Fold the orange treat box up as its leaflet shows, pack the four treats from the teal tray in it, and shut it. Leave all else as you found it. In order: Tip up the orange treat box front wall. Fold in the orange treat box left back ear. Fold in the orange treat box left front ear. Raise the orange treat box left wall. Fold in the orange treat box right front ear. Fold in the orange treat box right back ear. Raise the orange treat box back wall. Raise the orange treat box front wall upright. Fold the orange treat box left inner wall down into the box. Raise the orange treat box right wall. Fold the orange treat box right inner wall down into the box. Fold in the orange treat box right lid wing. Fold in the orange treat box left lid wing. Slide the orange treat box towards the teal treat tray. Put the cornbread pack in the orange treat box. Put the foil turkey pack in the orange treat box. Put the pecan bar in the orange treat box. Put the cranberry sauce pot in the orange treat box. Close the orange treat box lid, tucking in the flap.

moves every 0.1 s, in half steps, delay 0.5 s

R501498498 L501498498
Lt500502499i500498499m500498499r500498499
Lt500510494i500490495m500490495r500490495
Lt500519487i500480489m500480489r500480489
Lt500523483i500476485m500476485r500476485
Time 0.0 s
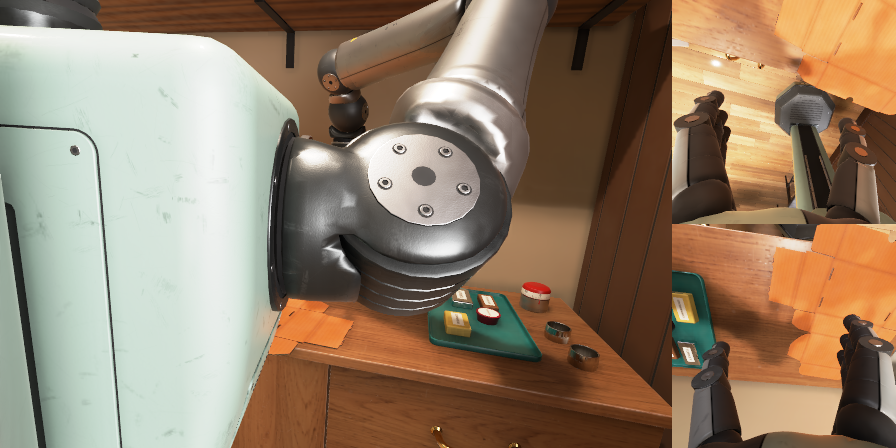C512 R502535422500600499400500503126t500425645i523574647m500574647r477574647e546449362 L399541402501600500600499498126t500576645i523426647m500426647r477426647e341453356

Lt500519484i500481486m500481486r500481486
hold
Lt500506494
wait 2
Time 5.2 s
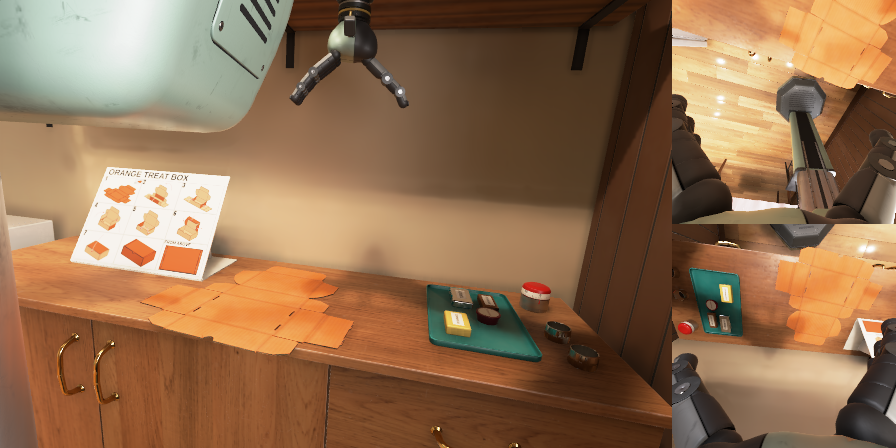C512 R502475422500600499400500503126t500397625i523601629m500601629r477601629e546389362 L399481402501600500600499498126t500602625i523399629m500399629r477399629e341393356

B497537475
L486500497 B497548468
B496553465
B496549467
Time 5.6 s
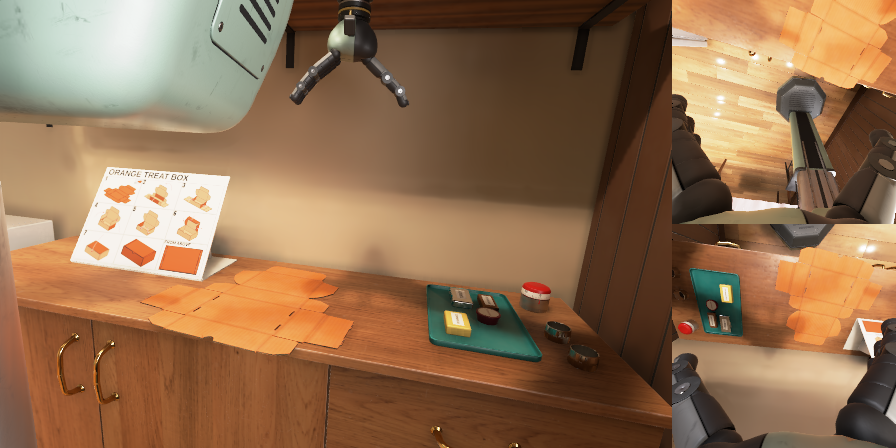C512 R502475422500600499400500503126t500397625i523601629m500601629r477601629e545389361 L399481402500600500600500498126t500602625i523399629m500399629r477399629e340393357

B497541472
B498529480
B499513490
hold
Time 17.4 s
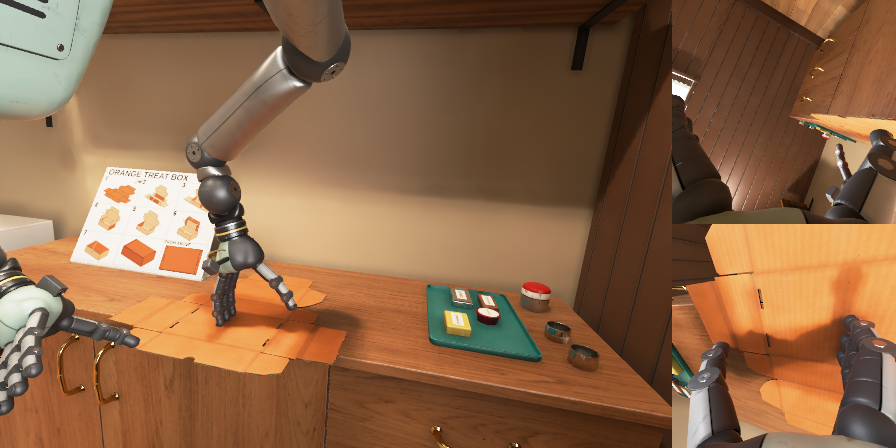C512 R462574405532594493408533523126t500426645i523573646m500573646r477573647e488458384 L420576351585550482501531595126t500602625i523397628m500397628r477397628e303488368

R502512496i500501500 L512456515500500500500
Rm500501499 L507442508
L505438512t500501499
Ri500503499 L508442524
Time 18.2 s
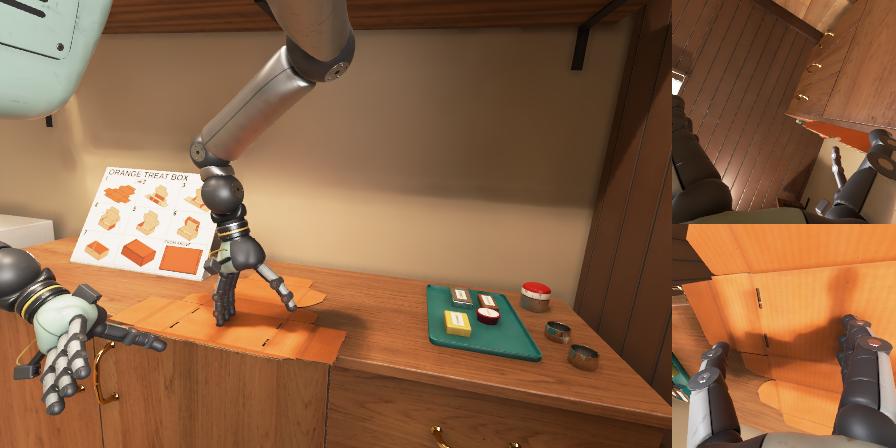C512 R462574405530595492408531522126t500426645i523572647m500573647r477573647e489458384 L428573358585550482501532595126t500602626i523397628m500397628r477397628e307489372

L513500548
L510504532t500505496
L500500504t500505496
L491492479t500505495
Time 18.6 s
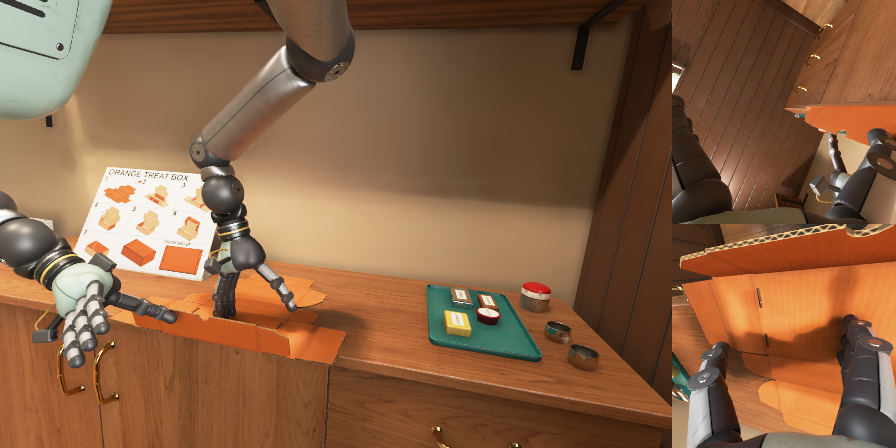C512 R462574405530595492408531523126t500426645i523572647m500573646r477573647e489458384 L430565367585550482501533594126t500600627i523397628m500397628r477397628e307484376

Ri500503498 L479492453
R501508494 L471496440
R501494494 L464500440
R500478496i500503499 L455502452500502500500t500504495
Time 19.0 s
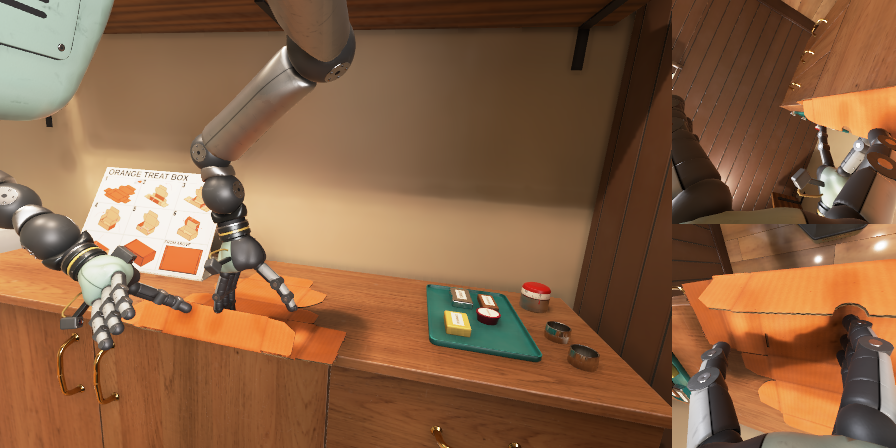C512 R462574405530595492408531523126t500426645i523573647m500573646r477573647e489458384 L432565374585550483501532595126t500602626i523397628m500397628r477397628e310483378

R499464497499500493500i500500501 L442486469500508500500t500502497
R500462496i500498501e487468504 L432468487500512500500t500501498
R500476496 L440466498500514500500t500502498
L456472502500512500500
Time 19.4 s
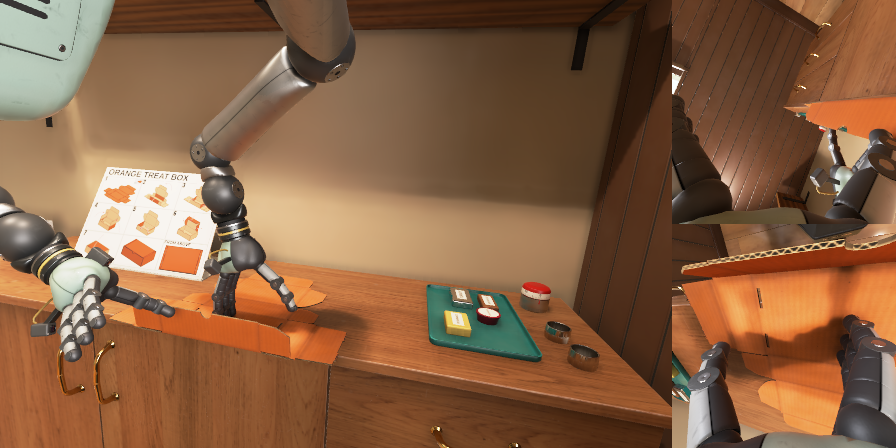C512 R462574405531595492408532523126t500426645i523574646m500574646r477573646e489458384 L426564363585550483501531595126t500602626i523397628m500397628r477397628e303483373

L478484502500508500500t500502499
hold
L503498499
hold
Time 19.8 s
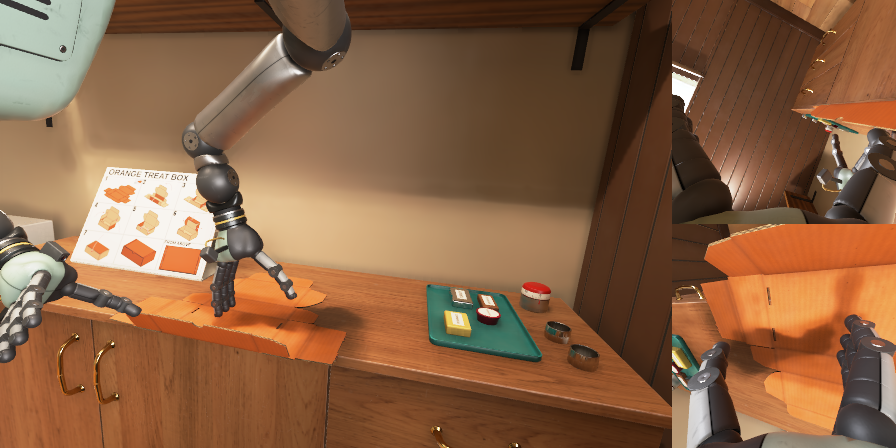C512 R462567405534594492409535523126t500426645i523573646m500574646r477573646e487452384 L412560359583550477508531595126t500600626i523397628m500397628r477397628e294474367

hold
hold
L504500497
R505498496 L506500497
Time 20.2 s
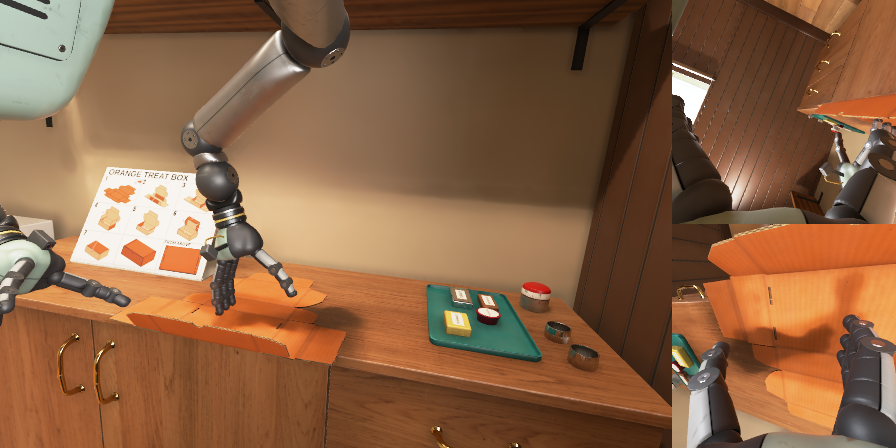C512 R462567405534594492409535522126t500426645i523573646m500574646r477573646e487452384 L409558360583550474511531594126t500602625i523397628m500397628r477397628e293471366

hold
hold
hold
R495508479 L484494518500506500500
R490518463499502502500 L467490546500516500500e503472520
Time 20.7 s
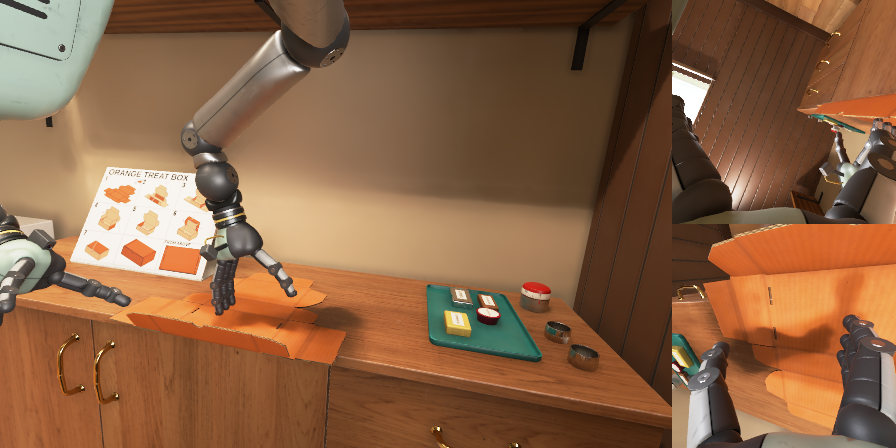C512 R462567405534594492409535522126t500426645i523573646m500574646r477573646e487452384 L409558359583550474511531594126t500602625i523397628m500397628r477397628e293471366

R492526464 L452490579500526500500
R496530473 L447490605500532500500
R499526484 L459494621499532502500
R502518492503500499500 L479500627499530502500
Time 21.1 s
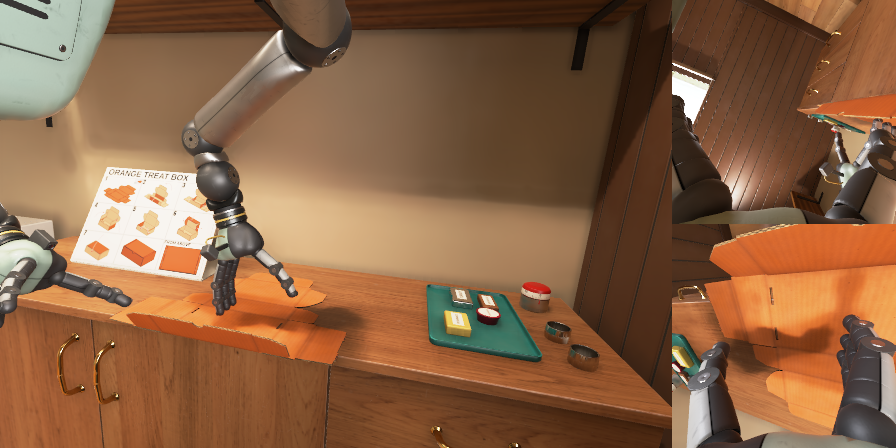C512 R462568403534594492409535522126t500426645i523573646m500574646r477573646e488453384 L408557361582550472513531594126t500602625i523397628m500397628r477397628e293471366

R503510495511500497500 L498514625500526500500
R503508490519500494500 L509534617500520500500
R501508485529502488500 L511550600501518503500
R500508482535502485500i500502500 L509560586501518503500
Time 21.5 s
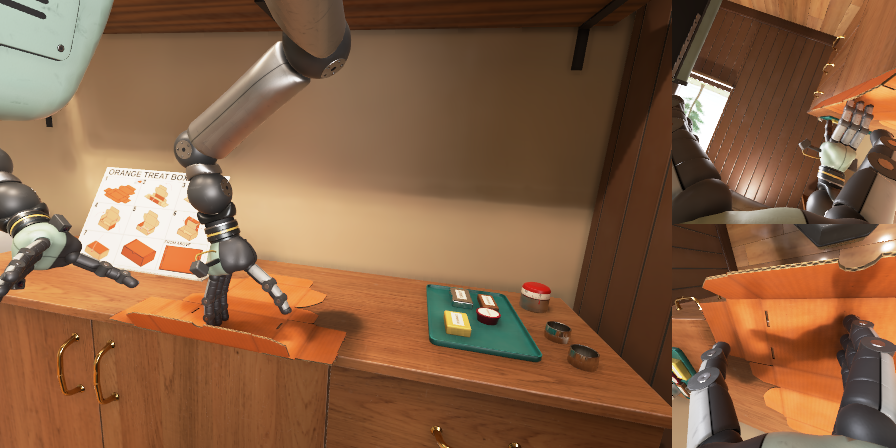C512 R460573397533594491409534523126t500426645i523573647m500573646r477573646e488457384 L397556382575550455533531589126t500602625i523397628m500397628r477397628e299465377

R501508485532500485500r500501500e452514502 L506556562502516501500e630534541
R501510489525500486500m500500501 L506552539502514501500
R501508494515502490500r500501500 L509536518502512501500
L516516504502508501500
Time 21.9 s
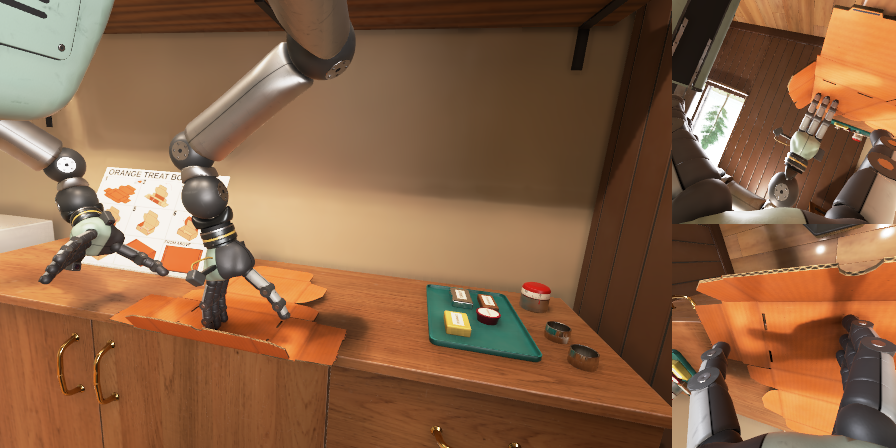C512 R460573396534594505409531528126t500426645i523572646m500573646r477572647e489457384 L397563407566549443547532582126t500602625i523397628m500397628r477397628e324468395

Rm500499500 L523504499502508501500
Ri500503499 L530504495500512500500
Ri500504499 L528490490500510500500
L522474484
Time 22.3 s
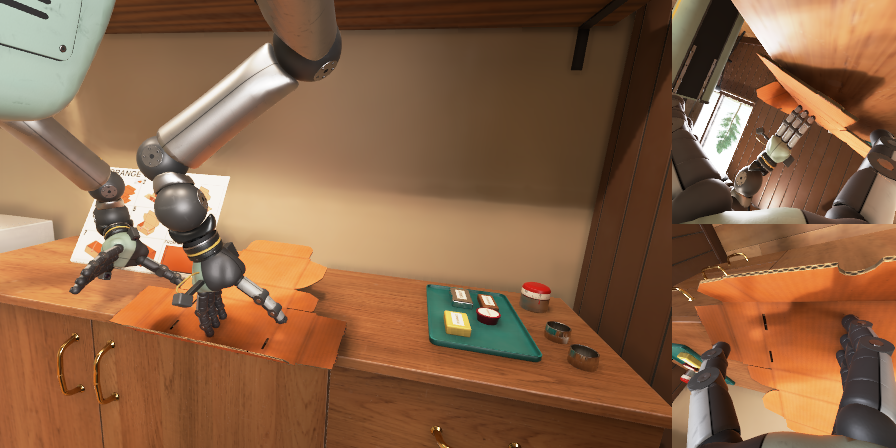C512 R459573394538590523411529534126t500426645i523572647m500574647r477573647e483458384 L398573417559550436557531576126t500602625i523397628m500397628r477397628e348475401

Rr500499500 L524474485
L535488489
Ri500504498 L549500496500502500500
Ri500505498 L557512503
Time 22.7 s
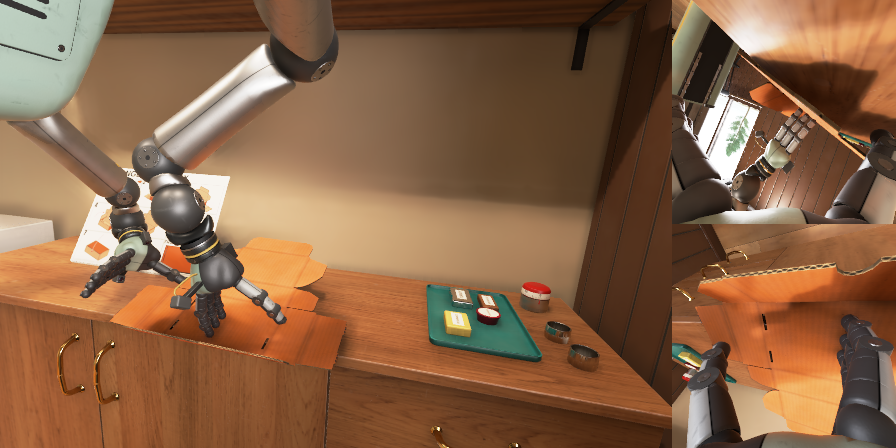C512 R459573394538590523411529534126t500426645i523572647m500573647r477574647e483458384 L404573416554550432562531572126t500602625i523397628m500397628r477397628e354476401

Rm500501500 L549514505
Ri500506498 L533512506
R504508505494502495500 L517504507
R505510507485502499500i500505498 L507498504
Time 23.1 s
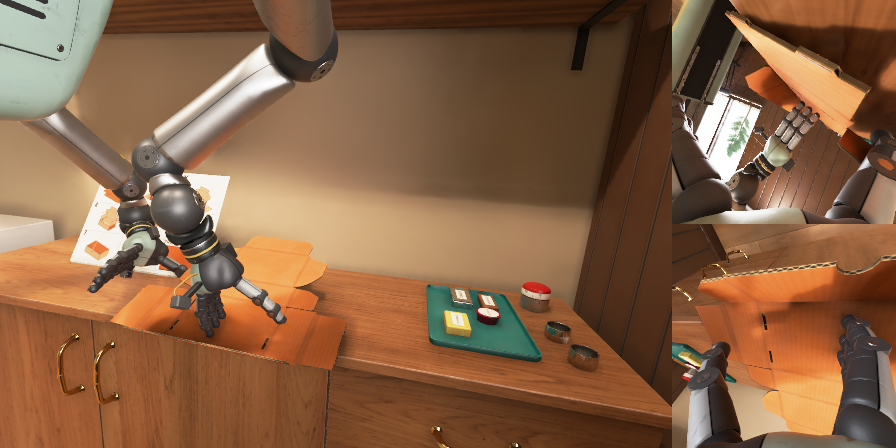C512 R459573394538589523411529534126t500426645i523571648m500573647r477573646e483458384 L410570414554550432562531572126t500603625i523397628m500397628r477397628e355474402

R507510513472502501500r500498501 L500484500
R509510518460500504500i500502499 L499470493
R508512515461500502500i500498500 L497462480
R508514511467502498500i500497501 L493462467
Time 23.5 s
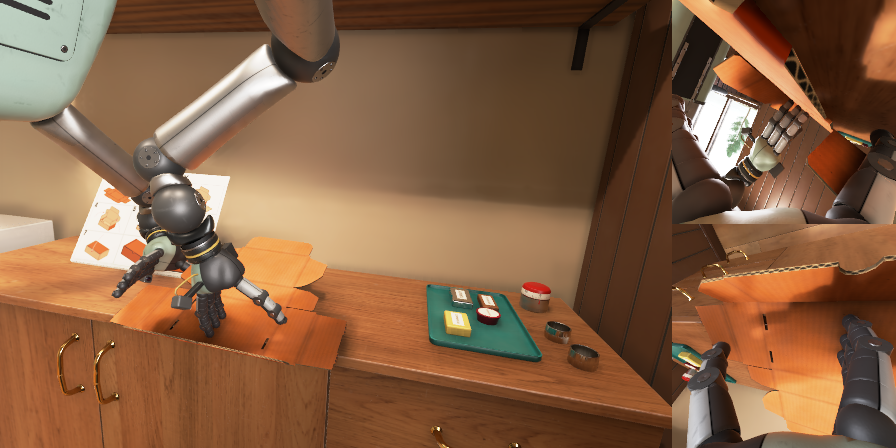C512 R459573394538590522410530533126t500426645i523573647m500574647r477574646e484458384 L418573416554550432562531572126t500602625i523397628m500397628r477397628e364478401

R506516505478504495500r500501500 L491468457
Rr500502500 L490478450
L492486455
Ri500499500r500504499 L495490466
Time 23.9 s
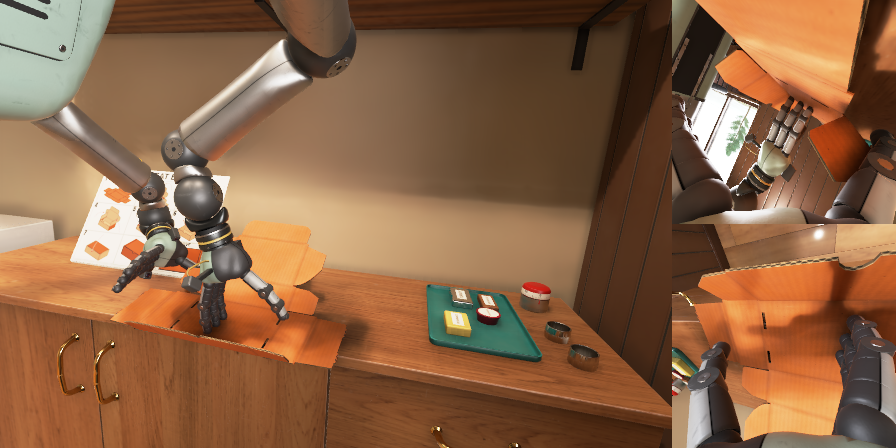C512 R460573397531595502408530525126t500426645i523576646m500573647r477571647e490456384 L418568414554549432561533572126t500603624i523397628m500397628r477397628e359474402

R506514497 L502494488t500498501
Rr500504499 L509498509
Rr500505499 L512508533t500498501
L512518549
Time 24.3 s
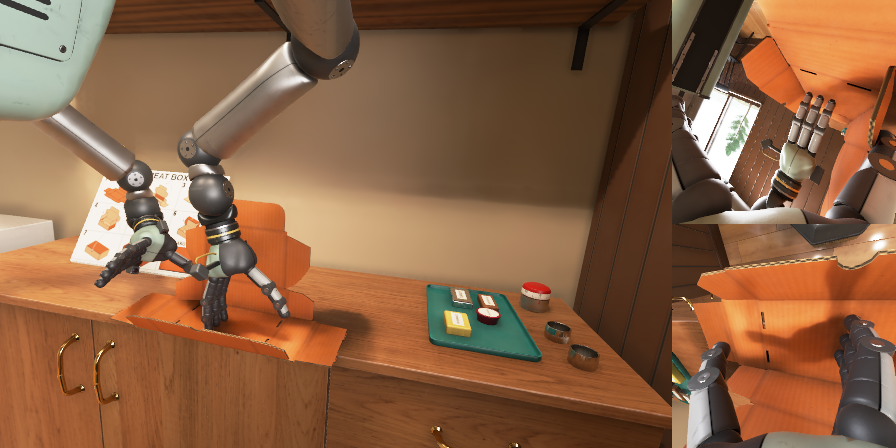C512 R460573398530595494408530524126t500426645i523574646m500573647r477570647e491457384 L415564406554550432561532572126t500604624i523397628m500397628r477397628e346468403

R505512498495502493500 L500530552
Rr500504498 L482540543
Rm500499500 L474538529
L475526514
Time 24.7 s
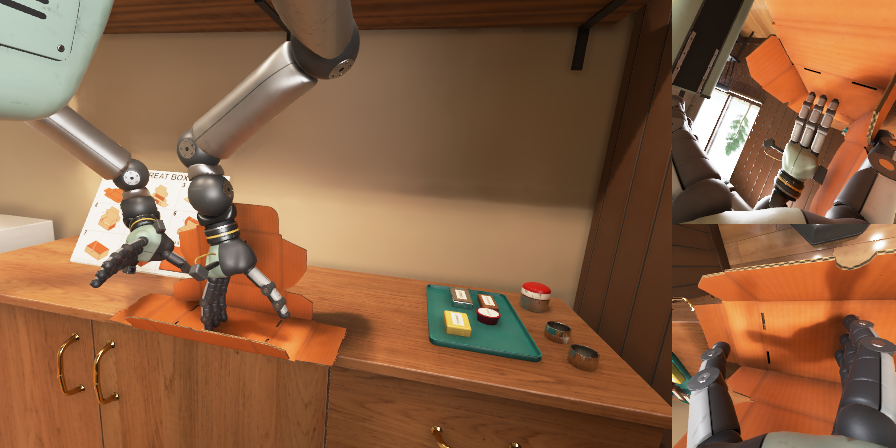C512 R460573397530595494408530524126t500426645i523573646m500573647r477571647e491457384 L415565409554549432561533572126t500602625i523397628m500397628r477397628e349469403

Rm500498500r500503499 L482516504
Rr500499500 L493506501t500501500
Ri500500501r500498501
Rm500499501r500497501
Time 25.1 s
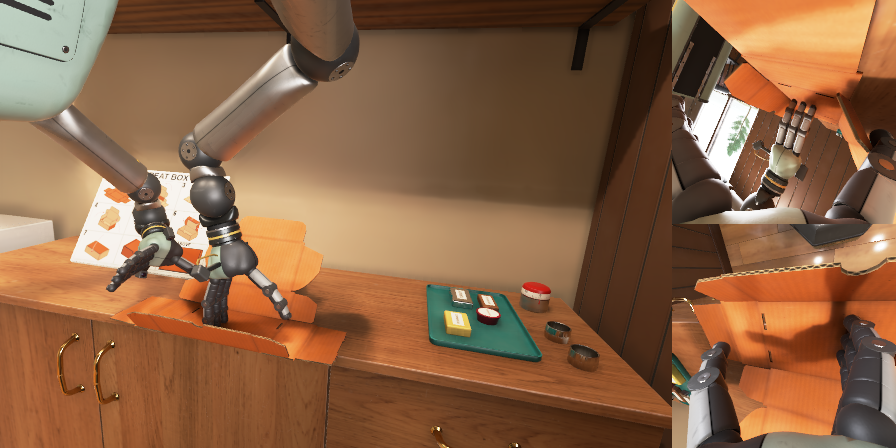C512 R460574397530595493408531524126t500426645i523573646m500574646r477574647e490457384 L413572418554549431562532571126t500602625i523397628m500397628r477397628e362478401

Rr500497501
Ri500501500r500496501 L488496498
Rr500497501 L470492500
Rr500499500 L463484492
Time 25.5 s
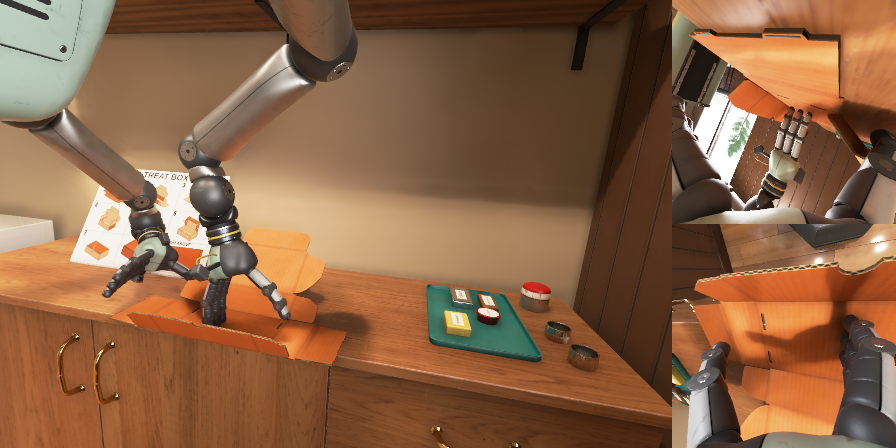C512 R460574398530595492408531524126t500426645i523572646m500573646r477576646e490457384 L411574419554550432562531572126t500603625i523397628m500397628r477397628e363481400

L468472479
Rr500501500 L489462465500502500500
Rr500501500 L512456452
L537460451
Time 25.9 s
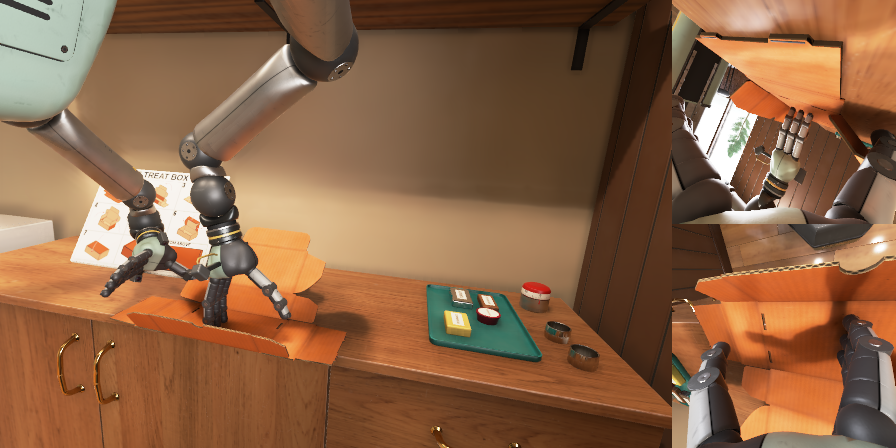C512 R460574398530595492408531524126t500426645i523573647m500573647r477573646e490457384 L408574419553550432562531572126t500603625i523397628m500397628r477397628e361479400

L554470461t500499500
L563492479
Ri500501499 L565512496
L554520505
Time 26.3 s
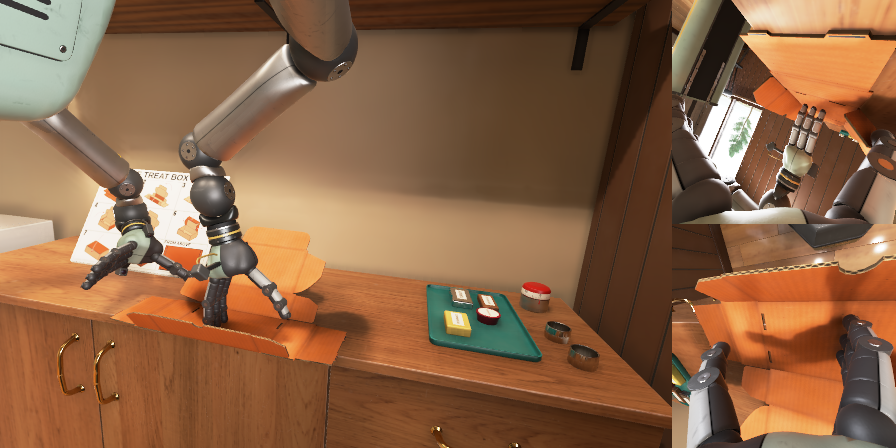C512 R460574398530595492408531524126t500425645i523573647m500573647r477573647e490457384 L405567412553550432563531571126t500603625i523397628m500397628r477397628e349469403

L537522508
L514512494
Ri500501500m500499500 L496498473
L480482451
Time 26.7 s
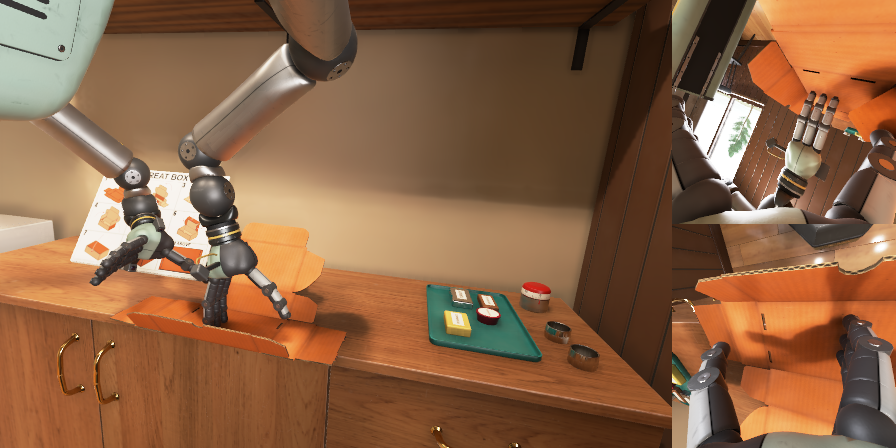C512 R460574398530595492408531524126t500426645i523573647m500573647r477573647e490457384 L417565408553550432563531571126t500602625i523397628m500397628r477397628e351469403

Ri500501500 L470470437t500501500
L458464442e421480488
L448462457
L434466475
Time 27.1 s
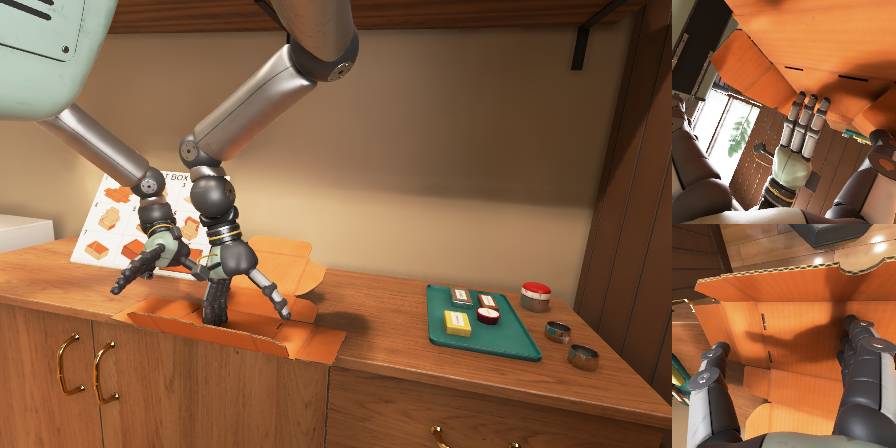C512 R460574398530595492408531524126t500426645i523573646m500573646r477573646e490457384 L422567407553550431563531571126t500602625i523397628m500397628r477397628e354471403

Rm500499501 L417470486
L413482472500498500500
L415500447500496500500
L425516423500494500500
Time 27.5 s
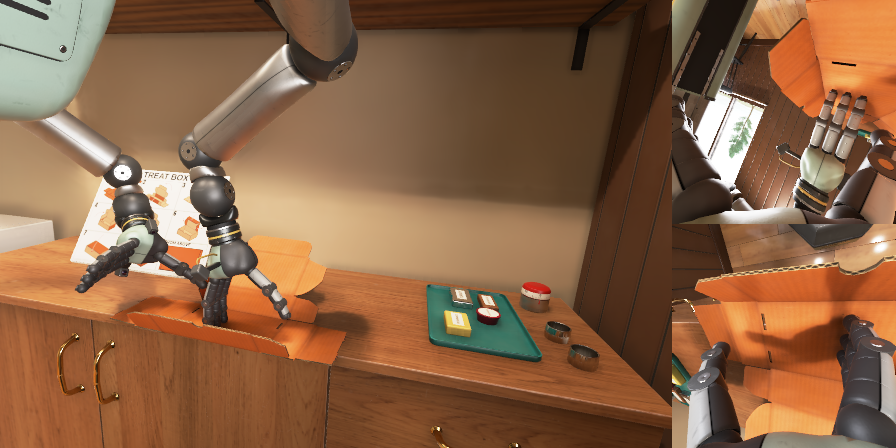C512 R460574398530595492408531524126t500426645i523573647m500573646r477573646e490457384 L413560395553550432562531572126t500603625i523397628m500397628r477397628e335466400

L435526412500492500500
L458538424498494499500
Rm500499500 L481552441e483538473
L504550462
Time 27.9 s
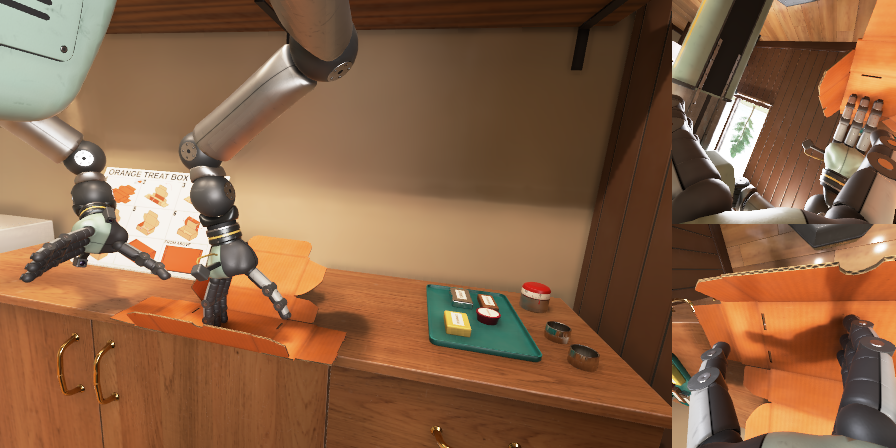C512 R460574398530595492408531524126t500426645i523573647m500573647r477573646e490457384 L395557388555550433561531573126t500603625i523397628m500397628r477397628e319460394

Ri500502499 L517540475500502500500
L532522490502506501500
L545508501501512503500
L539490520
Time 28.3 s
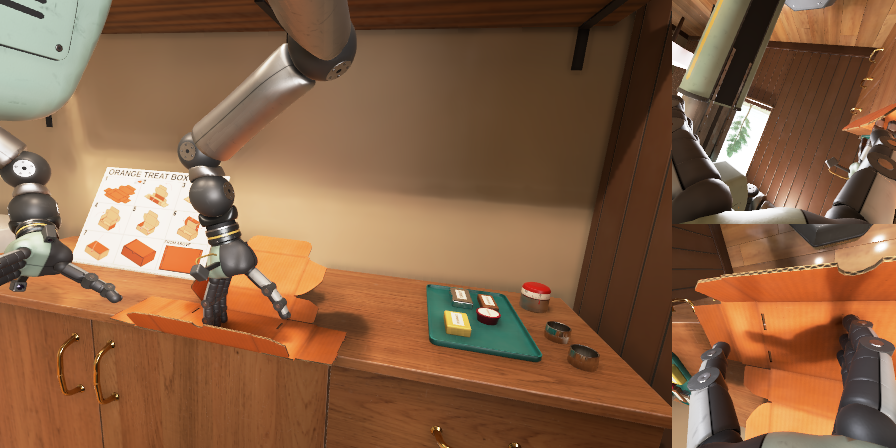C512 R460574397530595492408531524126t500426645i523573647m500573647r477573646e490457384 L384565372558550435558531575126t500603625i523397628m500397628r477397628e308465385

L524476540500504500500
Ri500502500 L522470548
L536470544
L555474529
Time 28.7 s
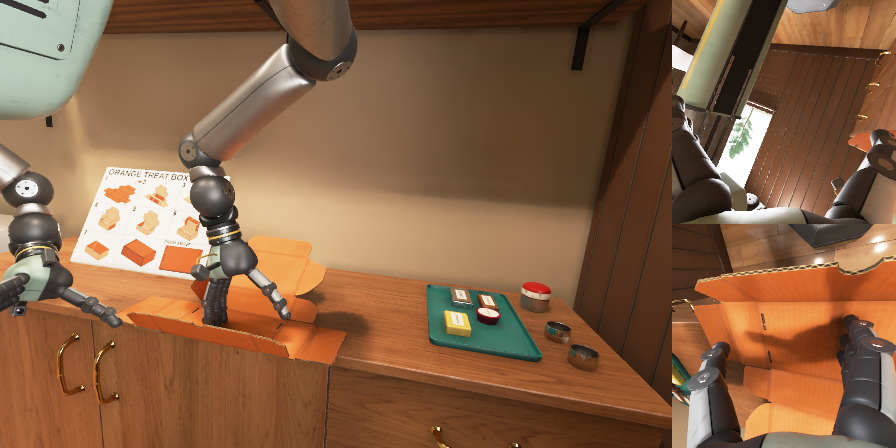C512 R460574398530595492408531524126t500426645i523573646m500573646r477573646e490457384 L390571369554550432562531572126t500603625i523397628m500397628r477397628e314470388

Rm500499501 L566484508t500501498
Ri500503499 L564496482
L553506463
R502508496m500499500 L537512460
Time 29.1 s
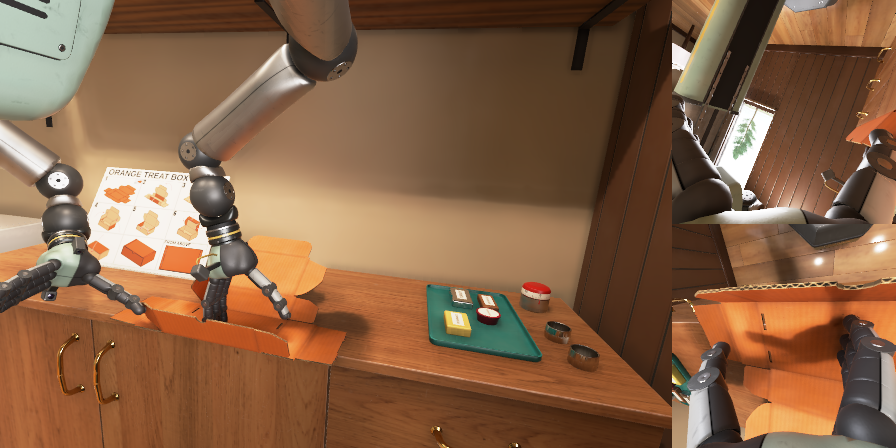C512 R460574398530595492408531524126t500426645i523573647m500573646r477573646e490457384 L396566378553550431563532571126t500602626i523397628m500397628r477397628e320468392

L519516467t500502498
L513506493
L510494519
L505482546t500503498
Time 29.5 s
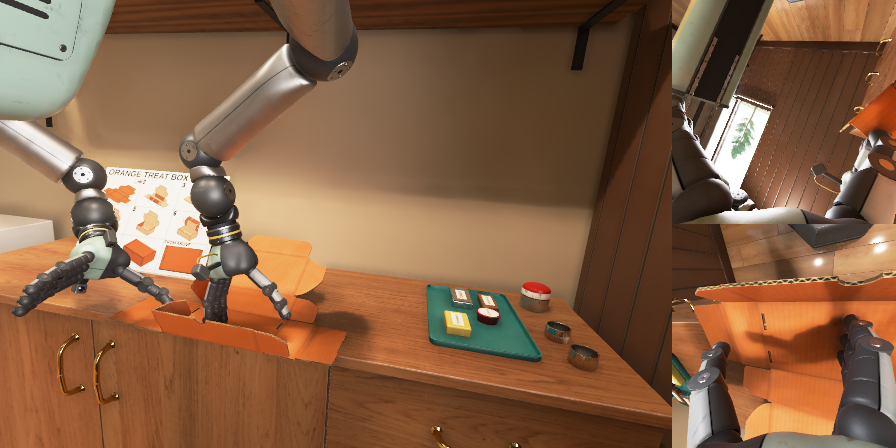C512 R460574398530595492408531524126t500426645i523573647m500573647r477573646e490457384 L410564376553550431563531571126t500601625i523397628m500397628r477397628e325471394

L500470565
L477464569t500502498
L453464559t500500499
L445470545t500500499
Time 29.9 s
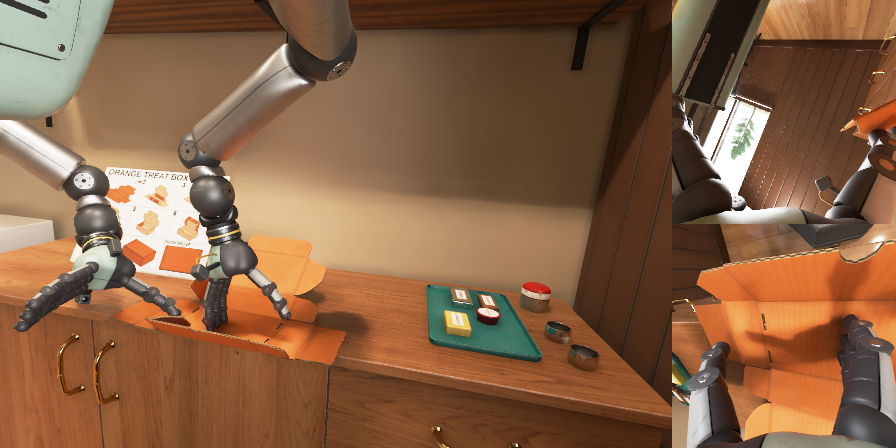C512 R460574398530595492408531524126t500426645i523573647m500573646r477573646e490457384 L413566375553550432563531571126t500601626i523397628m500397628r477397628e326473394

Rm500499501r500499501 L450478530t500501499
L469486516
Lt500501499
hold
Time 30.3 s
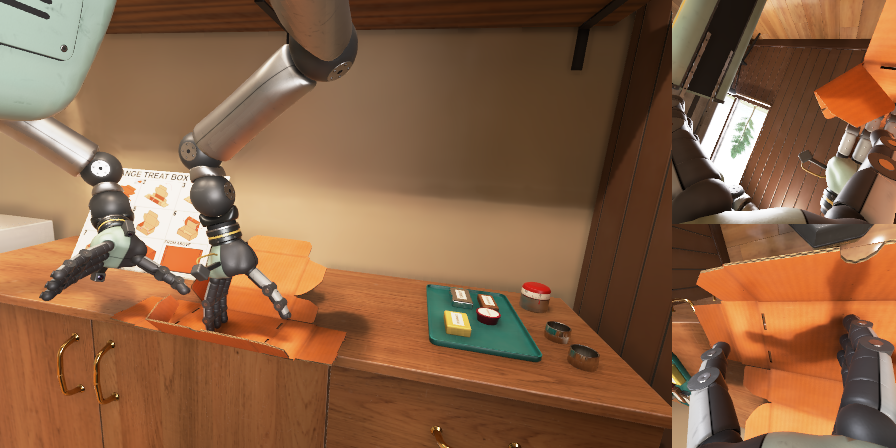C512 R460574398530595492408531524126t500426645i523573647m500573646r477573646e490457384 L408559389553550432563531571126t500602625i523397628m500397628r477397628e328467397

hold
L492502485500488500500
Rr500499500 L482504470500472500500e419510453
Rm500499500 L469508452500456500500
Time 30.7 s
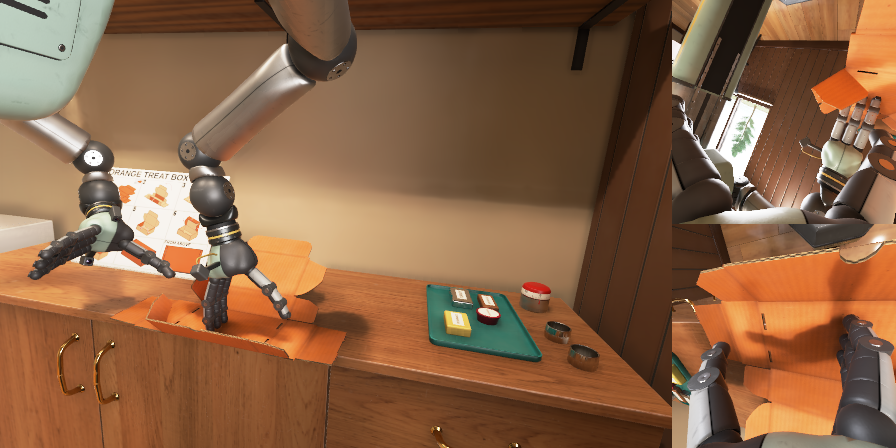C512 R460574398530595492408531524126t500426645i523573647m500573647r477573647e490457384 L400556393553550432563531571126t500602625i523397628m500397628r477397628e326463397

L464514440500444500500
L463528433501436498500
L467540433501436498500
L478552448500450500500
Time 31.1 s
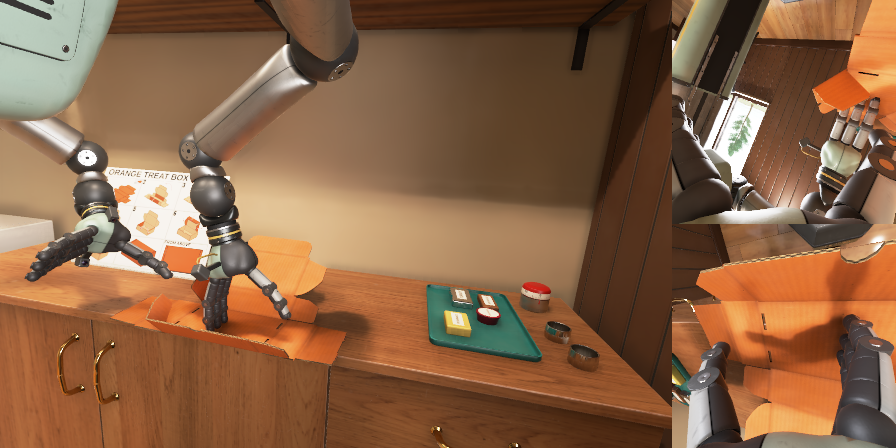C512 R460574398530595492408531524126t500426645i523573647m500573647r477573647e490457384 L399556391560550437555531577126t500601625i523397628m500397628r477397628e317464392

Ri500504498 L487566464500466500500
L499580484500484500500
L509586500
L524560519e540544532
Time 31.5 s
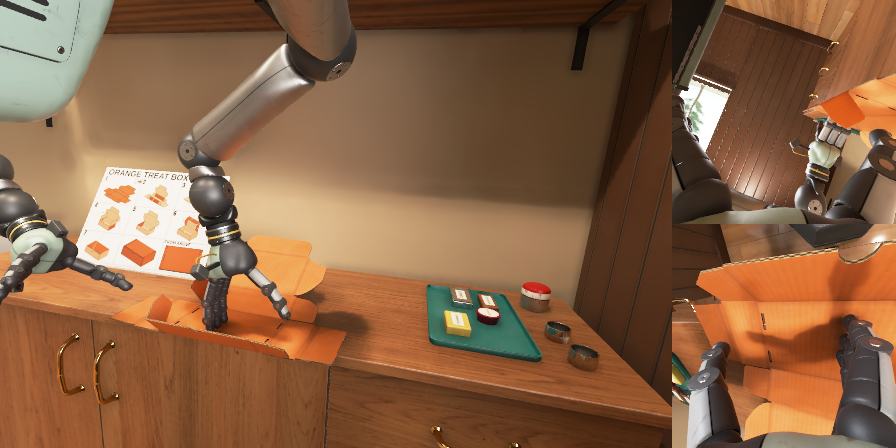C512 R460574398531595492408532524126t500426645i523572647m500572647r477573647e490457384 L391562378581550469517531594126t500601625i523397628m500397628r477397628e292468366

L532530530e535528532
L530502534
Rm500499500 L521482529
Rm500499500 L515454519
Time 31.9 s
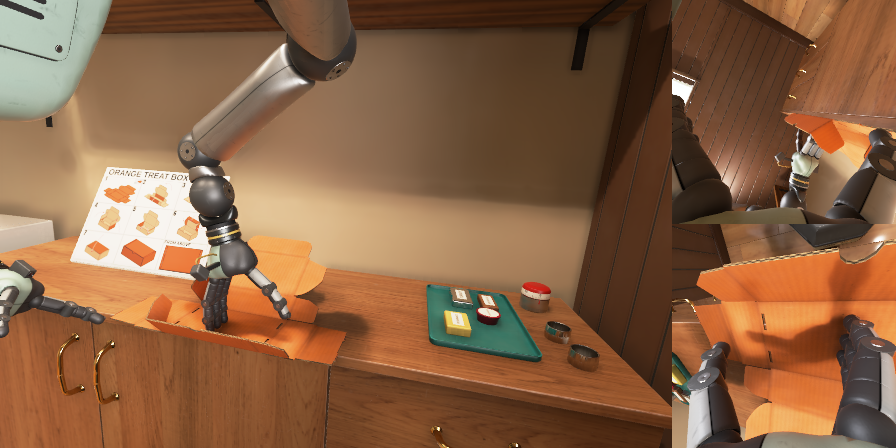C512 R460574397530595492408531524126t500426645i523573646m500573647r477573647e490457384 L390579374585550482502531595126t500601625i523397628m500397628r477397628e293476363

Rm500499500 L513430509t500501499
Rm500500501r500500499 L521418502t500502499
L534414500
Ri500502500 L550422495
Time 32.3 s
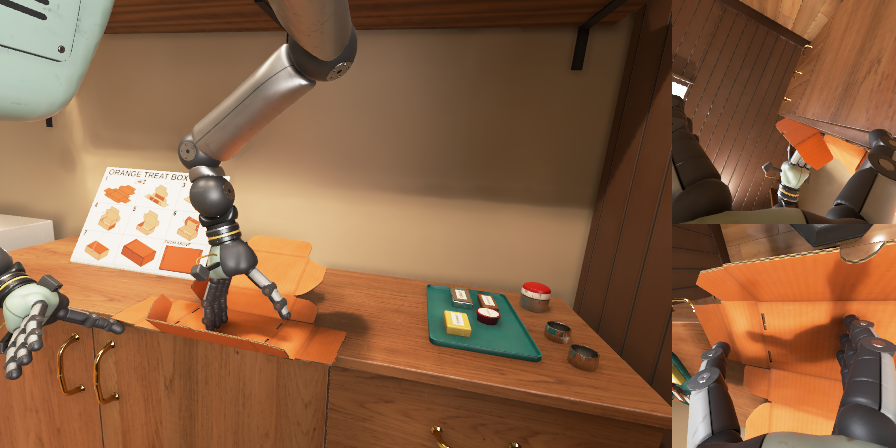C512 R460574398530595493408531524126t500426645i523573646m500573646r477573647e490457384 L396581380585550482502531595126t500601625i523397628m500397628r477397628e298480368

Ri500500501r500501500 L562436490
Ri500497501 L575456485e522504527
L584476481e536516539
L585496479
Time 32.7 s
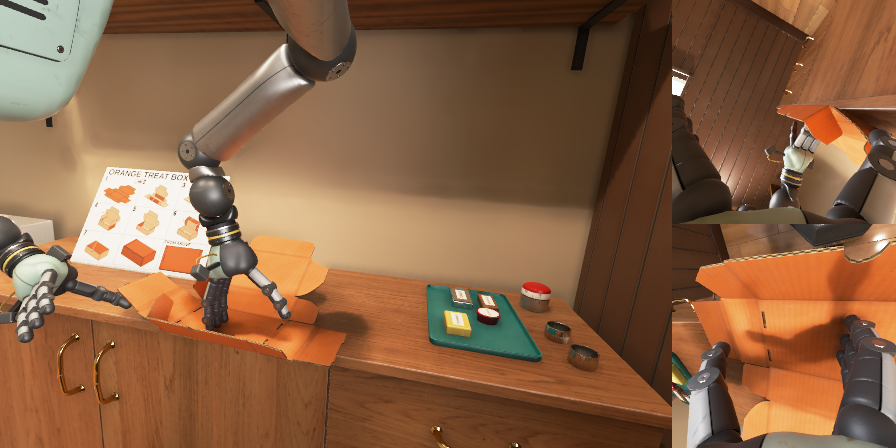C512 R460574398531595492408531524126t500426645i523575646m500573647r477572646e490457384 L401565382585550482501531595126t500603625i523397628m500397628r477397628e294472367

Rm500500499 L578508480
L561512482
L535512489t500499501
L501498498
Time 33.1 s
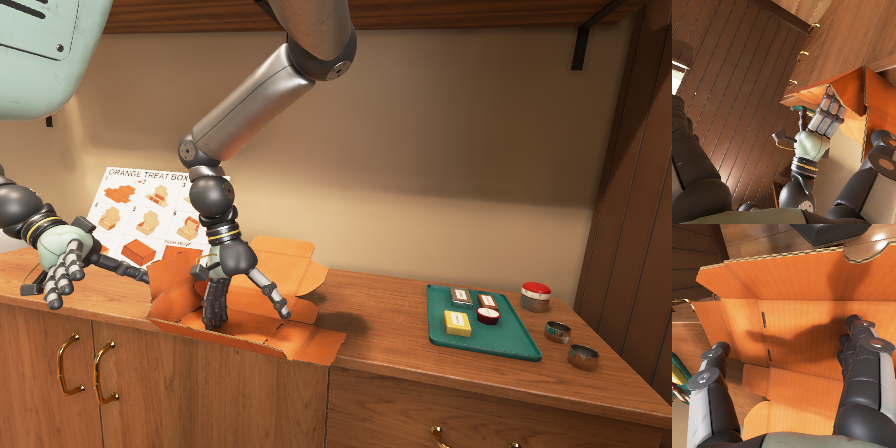C512 R460574398531595493408531524126t500426645i523574646m500573647r477573646e490457384 L416555379585550482502531595126t500603624i523397628m500397628r477397628e297473372

L469486507
L435486516t500498501
Ri500499501 L412490522
Rr500499501 L399498524
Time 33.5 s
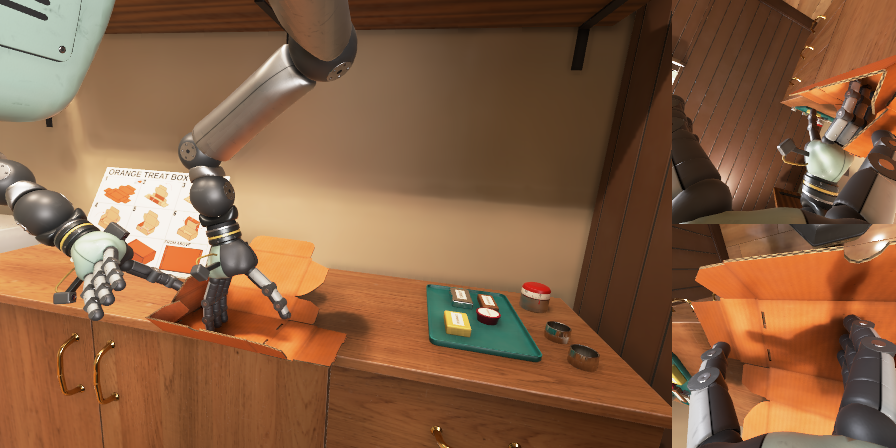C512 R460574398530595492408531524126t500426645i523573646m500573646r477573646e490457384 L429557376585550483501531595126t500604624i523397628m500397628r477397628e305479377

L404504524
L427506518t500501500
L451502512
L477500506
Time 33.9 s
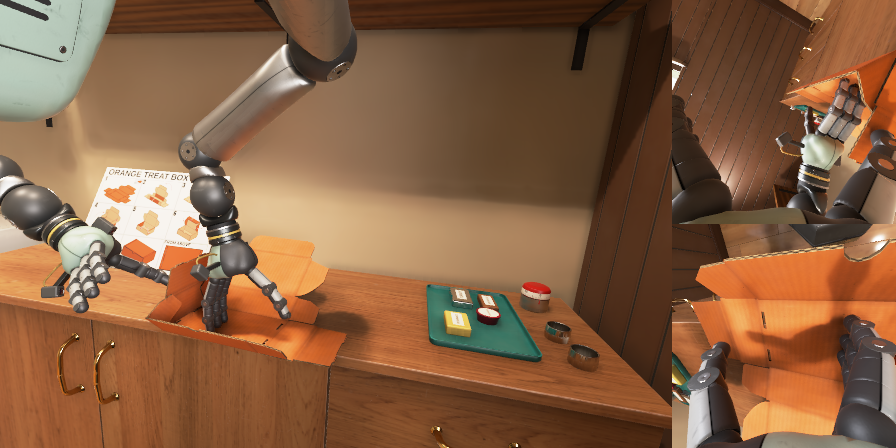C512 R460574398530595492408531524126t500426645i523573646m500573646r477573646e490457384 L416555380585550482502531595126t500602625i523397628m500397628r477397628e297473371

hold
hold
hold
hold
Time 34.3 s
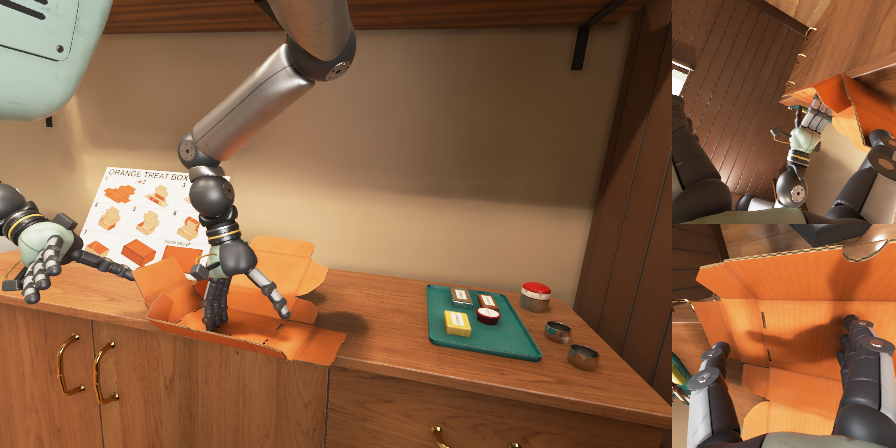C512 R460574398530595492408531524126t500426645i523573647m500573646r477573647e490457384 L399556384585550482502531595126t500603625i523397628m500397628r477397628e290467364

R504494493t500497499i500503499m500503499r500502499 L501488503500494504500t500496504i500505503m500505503r500504503
R505478494t500493497i500507497m500506497r500507496 L502476505501488512500t500492507i500509505m500509505r500508505e490478493
R511454497500494496500t500490495i500510494m500509495r500510494 L504460509500482518500t500489509i500511507m500511507r500511507
R520434497500488500500t500489493i500511493m500511493r500511493e525446500 L509450514499476524500t500488510i500511507m500511507r500512508
R541428503501476507500t500488492i500511492m500512492r500511492e554432492 L518454516497470528500t500488509i500511507m500511507r500512507e494484495
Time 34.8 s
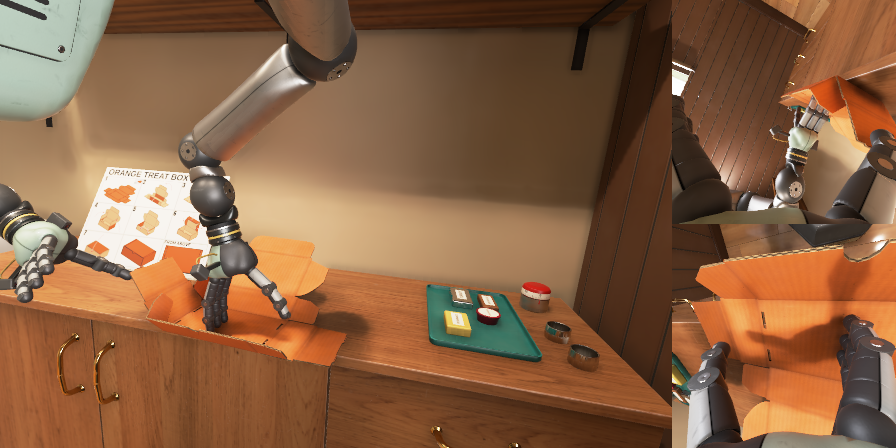C512 R460574398530595492408531524126t500426645i523573647m500573646r477573647e490457384 L398556384585550482502531595126t500603625i523397628m500397628r477397628e290467364

R556432514502464513500t500488491i500511492m500512492r500512492 L529468518496468529500t500487509i500510507m500510507r500509506e509488521
R539458520504452518500t500487490i500512492m500512492r500512492 L534484525496470529500t500487508i500511507m500511507r500509506e524496544
R510484519507444522500t500487489i500513492m500513492r500513492 L536496535499470529500t500487507i500511507m500511507r500510507
R493498501510442523500i500510494m500510494r500510494 L532504542500470530500t500488504i500512504m500512504r500511505
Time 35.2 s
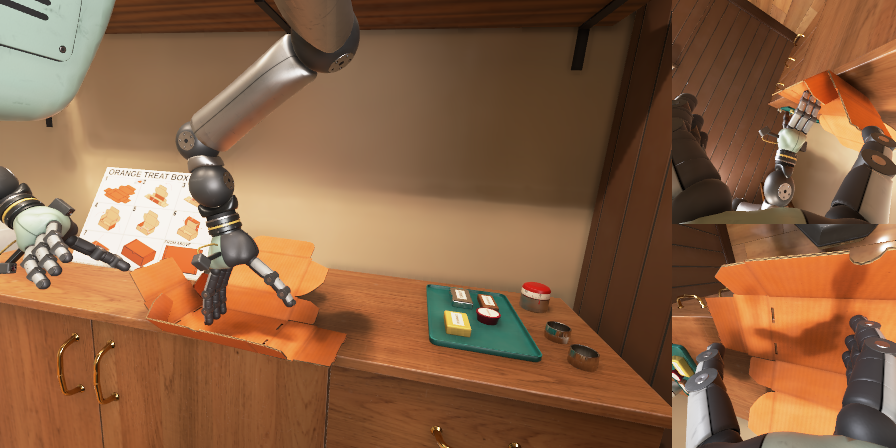C512 R462565397532595493408533520126t500417641i523582642m500581642r477582642e493451384 L399549387580560493485531594126t500593633i523409636m500409636r477408636e287461361

R485502476513444527500r500506496 L526504545502470530500t500490502i500512502m500512502r500512503
R487500448514444530500t500497497e607512443 L524502544502468530500t500495501i500510501m500510501r500512501
R495496427515446532500e627528417 L523502539501468532500t500499500i500509500m500509500r500510500
R510488413513448536500 L523498534499470531500i500509500m500509500r500509500
